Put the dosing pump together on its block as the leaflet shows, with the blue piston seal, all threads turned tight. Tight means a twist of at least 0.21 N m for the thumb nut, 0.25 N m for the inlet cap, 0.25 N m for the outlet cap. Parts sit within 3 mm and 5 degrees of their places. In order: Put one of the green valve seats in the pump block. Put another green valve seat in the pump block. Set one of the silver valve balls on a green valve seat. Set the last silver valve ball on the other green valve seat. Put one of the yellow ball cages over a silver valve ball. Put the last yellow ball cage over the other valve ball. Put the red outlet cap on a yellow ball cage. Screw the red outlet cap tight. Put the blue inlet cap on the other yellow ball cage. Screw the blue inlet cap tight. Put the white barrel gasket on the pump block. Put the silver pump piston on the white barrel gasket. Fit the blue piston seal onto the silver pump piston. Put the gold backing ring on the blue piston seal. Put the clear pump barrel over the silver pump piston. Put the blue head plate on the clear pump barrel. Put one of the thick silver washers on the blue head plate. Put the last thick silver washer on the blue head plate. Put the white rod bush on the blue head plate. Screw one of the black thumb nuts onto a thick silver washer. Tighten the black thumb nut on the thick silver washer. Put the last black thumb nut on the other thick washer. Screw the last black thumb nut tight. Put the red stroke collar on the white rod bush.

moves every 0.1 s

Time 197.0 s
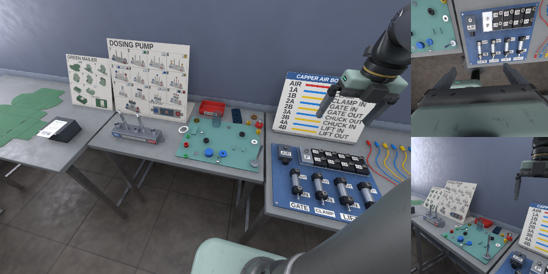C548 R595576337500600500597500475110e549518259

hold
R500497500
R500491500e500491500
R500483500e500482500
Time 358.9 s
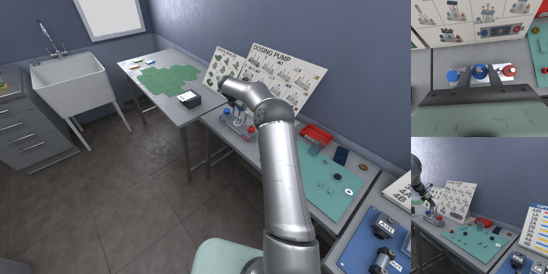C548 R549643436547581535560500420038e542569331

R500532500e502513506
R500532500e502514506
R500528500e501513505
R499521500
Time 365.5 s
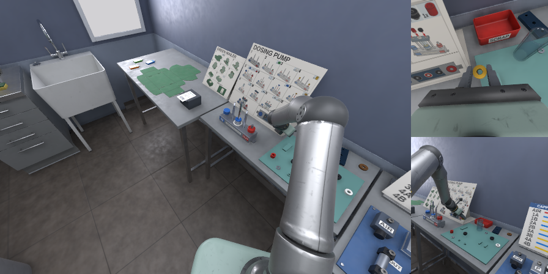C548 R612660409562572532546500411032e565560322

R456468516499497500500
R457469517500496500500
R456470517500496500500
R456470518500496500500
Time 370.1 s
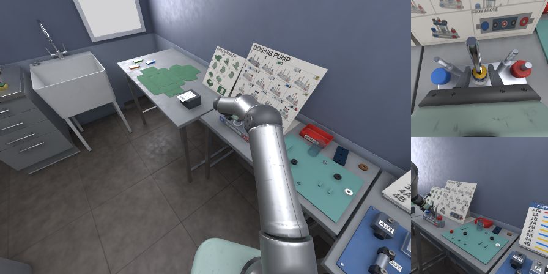C548 R550660436555572542560500420040e538575334

R499494499
R496488496
R483486487
R473488477
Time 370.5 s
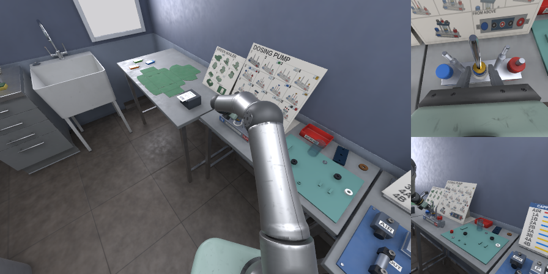C548 R546656433555572542560500420040e536571332

R477489470e493474486
R491489467
R513488466498499502500
R531489467497498504524
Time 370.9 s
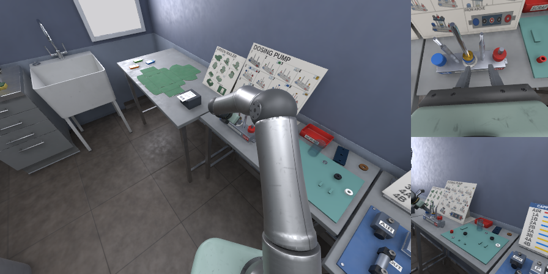C548 R543650419554573542561500421040e537557324

R544491470496497505500
R548493474495496505500
R550494477495496505500e536480478
R552495479495496506500e538485479
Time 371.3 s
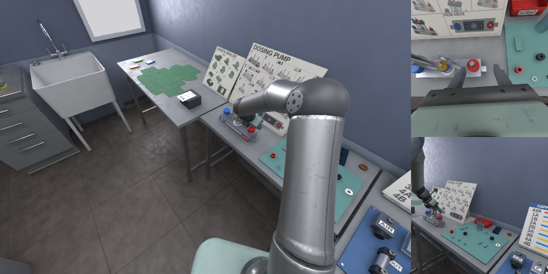C548 R566646406545580540566500425064e551545313

R552496481495496506500e537489480
R552496483494496506500
R553498484494495506500
R554498485494495506500
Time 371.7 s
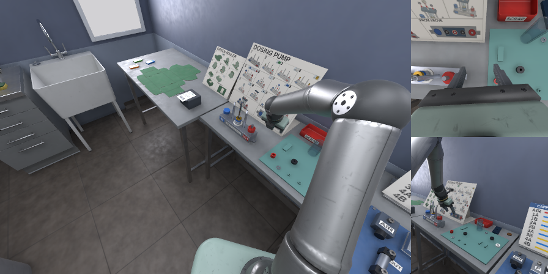C548 R586645399536586536571500429064e567541304

R553499485494495505500
R554500486494495505500e544509484
R554500487494496505500e545514484
R555502486494496505500
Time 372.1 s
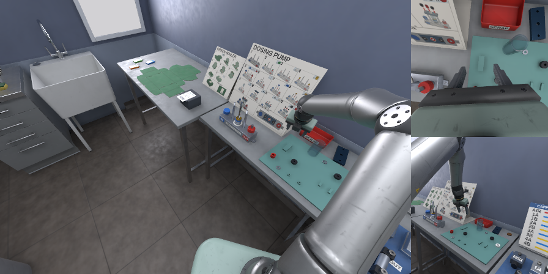C548 R613645391525592529576500435064e586545297

R554504487494495505500
R553505488495496504500
R552508488496497503500
R547511489496497503500
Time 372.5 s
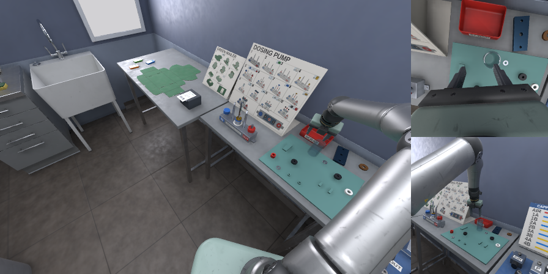C548 R637648386518596523579500439064e601555293

R533515492
R518517496e513515499
R506510498
R502505499
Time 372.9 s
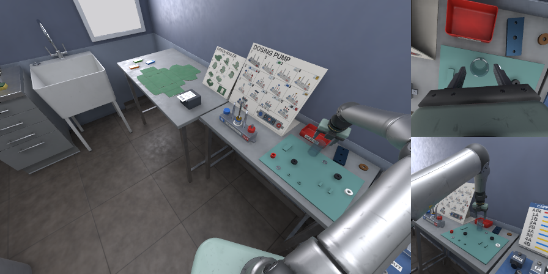C548 R644653384516596522580500440064e607562292

hold
hold
hold
R500503500
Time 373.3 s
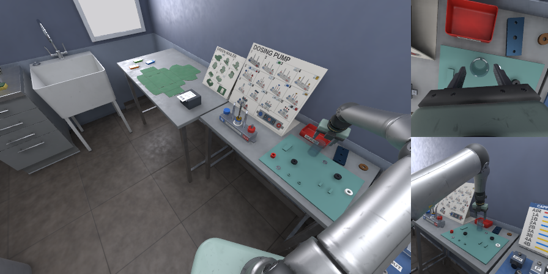C548 R644654384517596522580500440064e607562292

R500507500
R500512500
R499514500
R499511500
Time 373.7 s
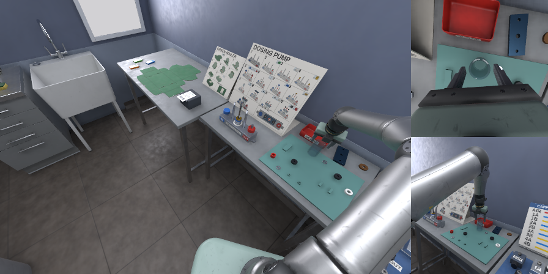C548 R644659384516596522580500440064e608563293

R500507500
R501504500
R500502500
R500501500
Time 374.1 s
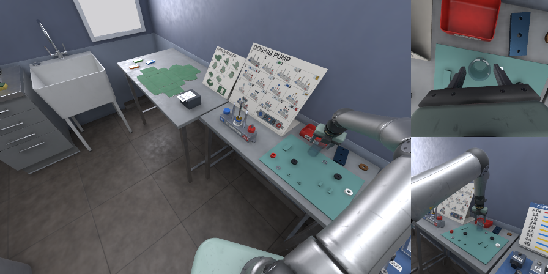C548 R644660384517596522580500440064e608564294

R500500500
R500500500500500500480
hold
hold
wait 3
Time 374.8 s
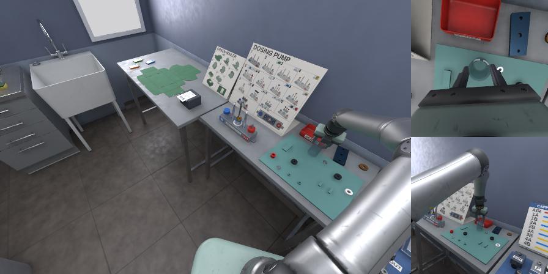C548 R644660384517596522580500440049e608564294

R500493500
R498485501
R489476506500498500500
R478470512500497500500
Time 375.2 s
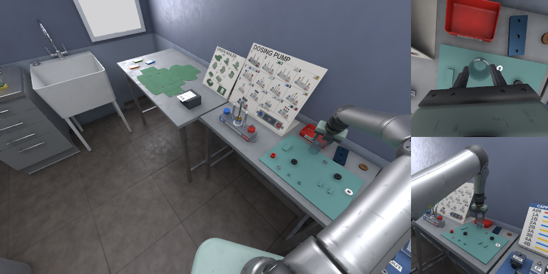C548 R642654385516596523581500441049e606561293

R467467517500495500500
R460469521500493500500e485488506
R458472522499492500500
R457472523500492500500
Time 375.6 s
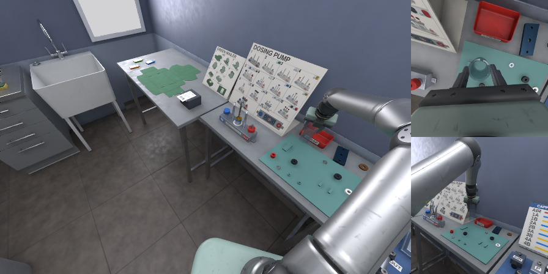C548 R626641394514596523586500449049e599556296

R455473523500491500500
R456475523500491500500
R456475524500491500500e485499513
R455476523500490500500
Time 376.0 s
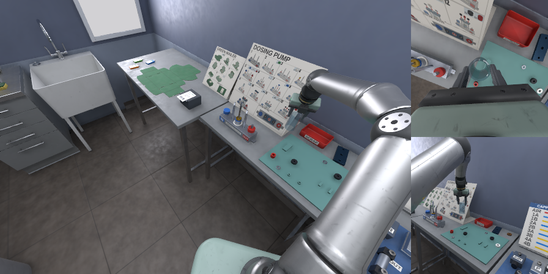C548 R606629404511596525592500461049e591553301

R456477523500490500500
R455477524500490500500
R454478524500490500500
R454479524500491500500
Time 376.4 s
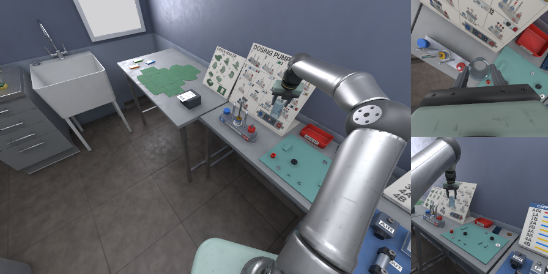C548 R585619415507596526597500476049e582554309

R454480525500491500500
R453481525501491500500e476514524
R453482525501492500500
R454484524500493500500
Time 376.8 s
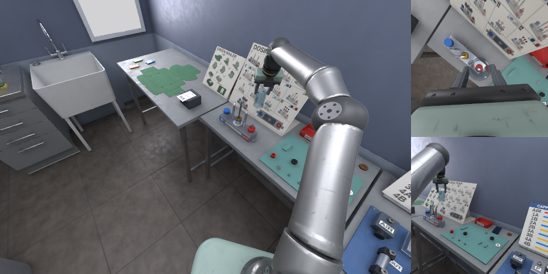C548 R564610426503596527599500490049e570560320

R457489523500494500500
R463496520500496500500
R476508513
R489521506
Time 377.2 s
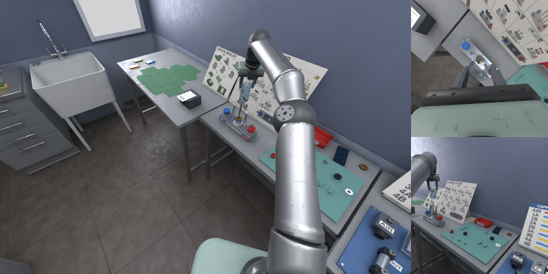C548 R549609434502596527600500496049e555570330

R498525502
R500524500
R499523500
R501523500
